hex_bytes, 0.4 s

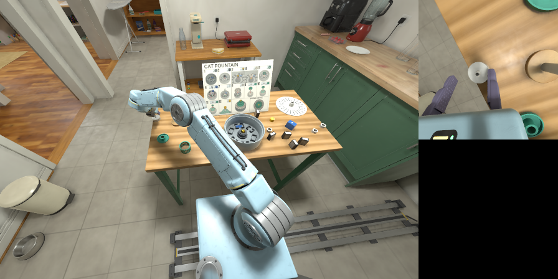R -310 572 634, 7 86 50, 99 -1 -13, 59. Base. Camera 1491, 0 80 60, 100 0 0

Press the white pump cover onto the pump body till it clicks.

7CC82089480B7E57E32CF800800800
